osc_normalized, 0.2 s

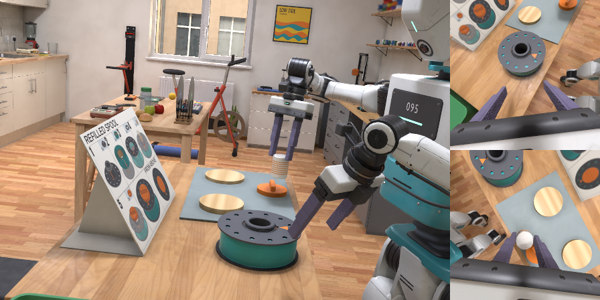R 367 -278 167, 14 11 -98, 61 -79 0, 48. L 438 172 133, 20 -46 -87, -92 -39 0, 100. Camera 830 999 500, -22 -95 -24, -98 20 9

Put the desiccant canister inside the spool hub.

[0.004, 0.001, 0.019, 0.000, 0.000, 0.000, 0.41, 0.000, 0.000, 0.000, 0.000, 0.000, 0.000, -0.57]
